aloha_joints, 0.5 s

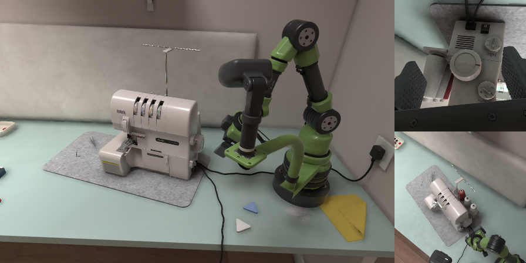R joints -55 24 141 84 -32 -48, 214 169 164, 56 2 -83, -46 84 -29, 94. Camera -202 713 581, 61 -62 -49, -69 -72 4
[-0.967, 0.424, 2.470, 1.458, -0.563, -0.844, 1.00]

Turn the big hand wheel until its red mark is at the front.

done
